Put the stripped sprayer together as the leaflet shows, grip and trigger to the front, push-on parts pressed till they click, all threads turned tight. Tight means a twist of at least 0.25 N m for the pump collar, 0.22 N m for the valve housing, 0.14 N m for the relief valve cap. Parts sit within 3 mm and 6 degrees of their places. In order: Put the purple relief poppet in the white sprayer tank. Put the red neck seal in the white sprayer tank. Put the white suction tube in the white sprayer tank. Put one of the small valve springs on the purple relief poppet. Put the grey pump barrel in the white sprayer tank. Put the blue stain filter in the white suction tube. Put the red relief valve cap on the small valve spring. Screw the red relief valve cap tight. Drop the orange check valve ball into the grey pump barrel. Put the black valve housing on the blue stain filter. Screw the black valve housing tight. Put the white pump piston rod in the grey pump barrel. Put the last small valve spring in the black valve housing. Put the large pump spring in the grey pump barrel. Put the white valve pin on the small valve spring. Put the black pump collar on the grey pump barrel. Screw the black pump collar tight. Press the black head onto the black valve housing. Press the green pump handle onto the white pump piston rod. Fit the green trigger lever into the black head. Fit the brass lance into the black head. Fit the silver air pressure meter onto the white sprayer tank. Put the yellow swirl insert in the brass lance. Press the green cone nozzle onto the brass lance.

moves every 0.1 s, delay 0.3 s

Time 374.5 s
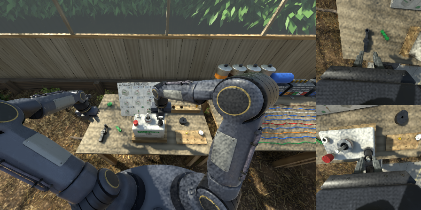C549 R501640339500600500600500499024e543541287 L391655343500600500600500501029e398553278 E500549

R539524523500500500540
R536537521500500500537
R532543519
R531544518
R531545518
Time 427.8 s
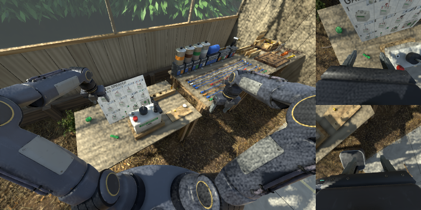C549 R586626342500600500600500501072e577539267 L408626360496598520598500520070e412544270 E500549

L467528505500495500500
L458535507500493500500
L460533507501493500500
L460533507501493501500
L460533507500494501500
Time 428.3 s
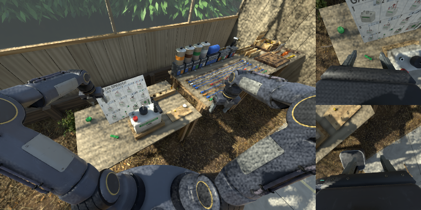C549 R586626342500600500600500501072e577539267 L401632361496598520597500523070e410547273 E500549

L460535507500494501500
L463536506501493500500
L465538506501493500500
L466540506500494500500
L468541505500495501500
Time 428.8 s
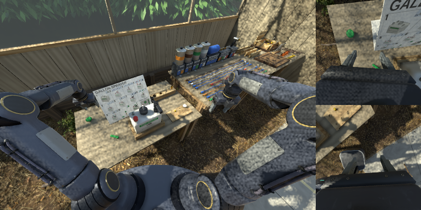C549 R586626342500600500600500501072e577539267 L380650365493598519594500535070e403557283 E500549

L469544505500494501500
L471543505501494501500
L472541504501495501500
L476534503501496500500
L482526502500498500500
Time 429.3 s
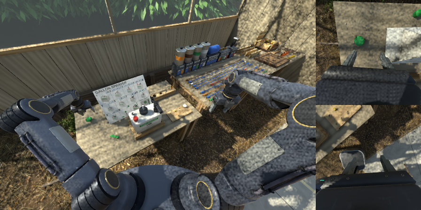C549 R586626342500600500600500501072e577539267 L361672369491598518589500545070e395573293 E500549

L490514501
L497506499
hold
hold
hold
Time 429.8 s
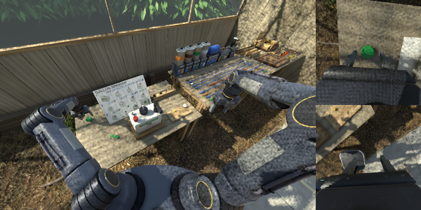C550 R586626342500600500600500501072e577539267 L349688371490598517586500550070e390590299 E500549

hold
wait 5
L503512498
L503523497
L502525497e495534506
L502516498501500501500e496528506
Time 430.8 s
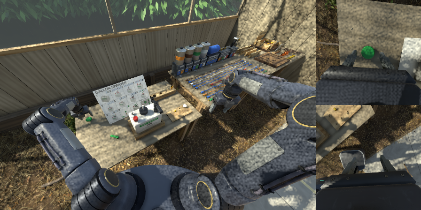C549 R586626342500600500600500501072e577539267 L349689372490598518587500550070e389590299 E500549

L502509498
hold
hold
L502499498500500500460
L502499498500500500460
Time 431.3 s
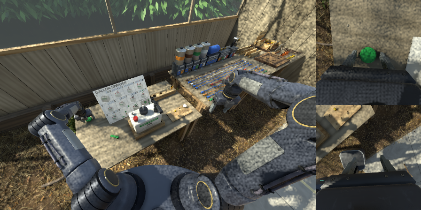C549 R586626342500600500600500501072e577539267 L349698371489598518587500550070e388596300 E500549

L502499498500500500460
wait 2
L501499498500500500460
L501500498500500500460
L502500498500500500490
L502500498500500500490
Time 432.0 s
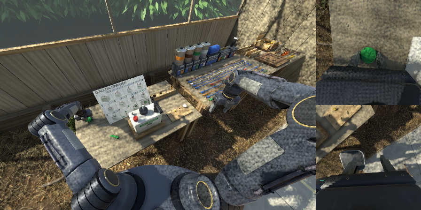C549 R586626342500600500600500501072e577539267 L349698371490598518587500550046e388596300 E500549

L502500498500500500490
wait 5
L508483498
L515465498
R502501498 L521451499501500501500
L524450498
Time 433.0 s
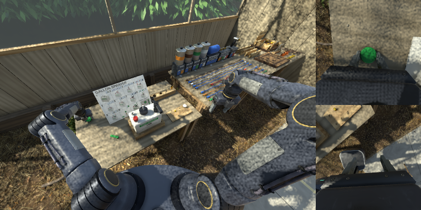C549 R586626342500600500600500501072e577539267 L350698371490598518586500550046e388596300 E500549

L526447498
L528447498
L532450498
L537454498
L544463498
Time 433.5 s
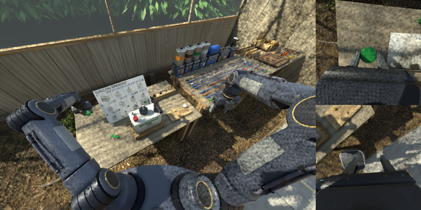C549 R586626342500600500600500501072e577539267 L361672371489598519586500550046e394576295 E500549

L551470498
L554478497e515490502
L556482497e514492503
L557485498e515494506
L559485498e516495507
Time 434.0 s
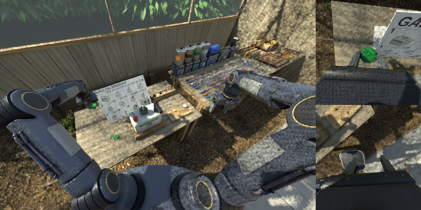C549 R586626342500600500600500501072e577539267 L383652371489598519586500550046e405559289 E500549

L558485497
L557485497
L559485498
L558485498
L557485498
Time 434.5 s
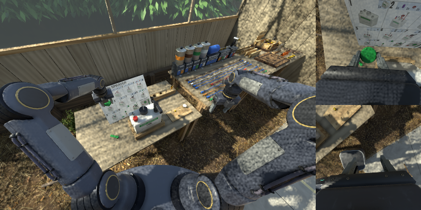C549 R586626342500600500600500501072e577539267 L412643370489598519586500550046e415551286 E500549

L558485497
L559485497
L557486498
L552490498
L547495498
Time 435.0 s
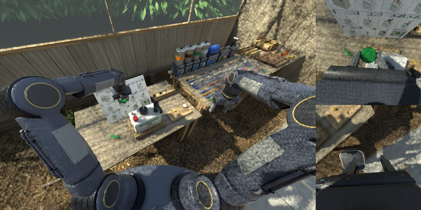C549 R586626342500600500600500501072e577539267 L442635369489598519586500550046e426547287 E500549

L537502498
L528506498
L516506498
L508503499
Le495507510
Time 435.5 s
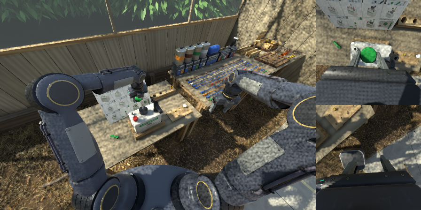C550 R586626342500600500600500501072e576539267 L466632369489598518586500550046e436547291 E500549

hold
L500501498
hold
hold
hold
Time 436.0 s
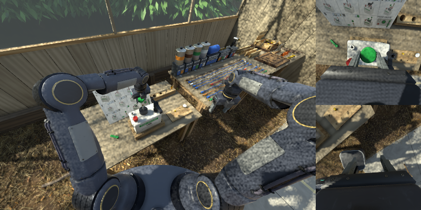C550 R586626342500600500600500501072e576539267 L469633369489598519587500550046e438548293 E500549

hold
hold
hold
L501501499
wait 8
L505502493
L508503488
L509503485499500499500
L509503487
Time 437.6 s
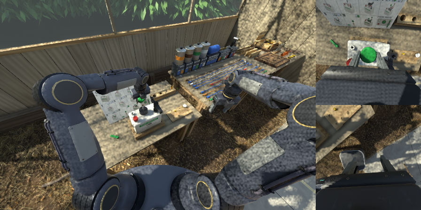C550 R586626342500600500600500501072e576539267 L468634369489598519586500550046e437548293 E500549

L506503491
L504504496
L501505498
L501506499
L501506499
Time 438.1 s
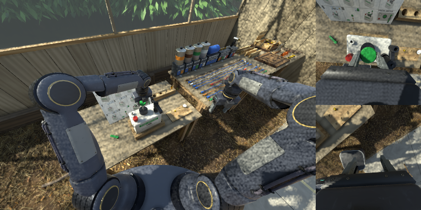C549 R586626342500600500600500501072e576539267 L472635363490598518586500550046e438546292 E500549

L502506499
L501504498
L501502498
hold
hold
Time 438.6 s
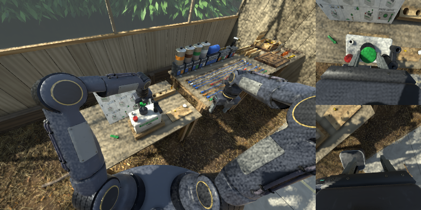C550 R586626342500600500600500501072e576539267 L472638363490598517586500550046e438547292 E500549

L502505499
L502509499
L501511498
L501515498
L501516498
hold
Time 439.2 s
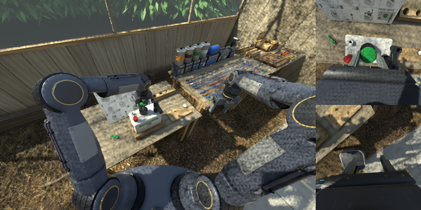C549 R586626342500600500600500501072e576539267 L472639364490598518586499550046e438547293 E500549

hold
L501510498
L501506498
L501501498499500500500
L501497498
L502496498
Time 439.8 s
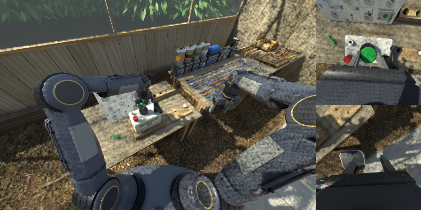C549 R586627342500600500600500501072e576539268 L472639364490598519586499550046e439547293 E500549

L502497498
hold
hold
L501502498
L501504498500500500512
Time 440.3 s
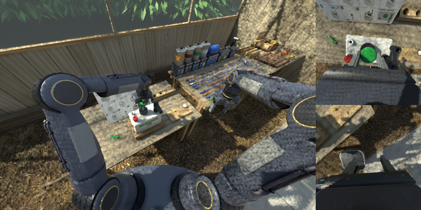C549 R586626342500600500600500501072e576539267 L472638363490598518586500550046e439547292 E500549

hold
hold
hold
L502501499
hold
hold
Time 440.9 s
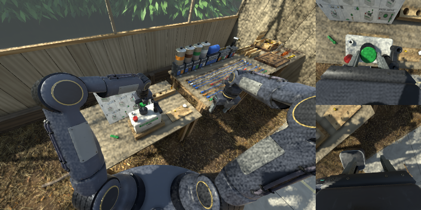C549 R586626342500600500600500501072e576539267 L472639363490598518586500550056e439547292 E500549

hold
L497487498500503500486
L490474496499509500500
L474473492498521499500
L460481489497532499500
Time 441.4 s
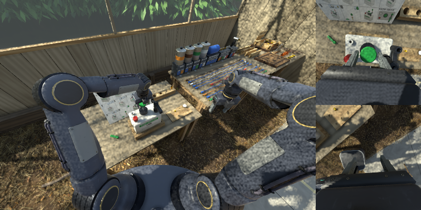C550 R586626342500600500600500501072e576539267 L472639363490598518587500550058e439547293 E500549

L454490488497539500500
L456496488497542501500
L456499488497542502500
L454500487497543502500
L451500486497544502500
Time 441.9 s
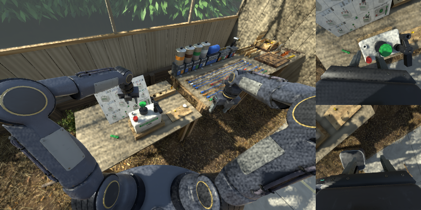C549 R586626342500600500600500501072e577539267 L454628359500599516600500502044e425544282 E500549

L450499486497544502500
L450499486497544502500
L450500486497543503500
L451500487499543504500
L449500487500544504500e480513503
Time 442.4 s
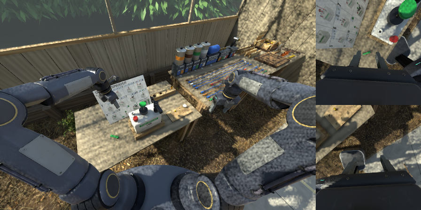C549 R586626342500600500600500501072e577539267 L428628353507599508572501430044e414544272 E500549

L449499487500543504500
L449499487500543504500
L450499487500543504500
L453500488500540504500
L471500491500526503500
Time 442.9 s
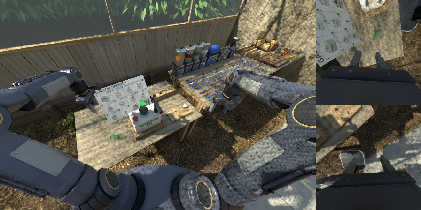C549 R586626342500600500600500501072e577539267 L401627347505600501502501400044e407547268 E500549

L491500496500510502500
L501499499500502501500
L502500499
B500499501
B503495508
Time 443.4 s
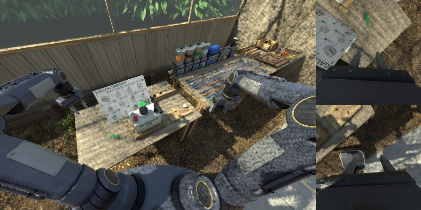C549 R586626342500600500600500501072e577539267 L385627343500600500457500410044e403549265 E500549

B508486520
B513475535
B519465548
B523459558
B526454566
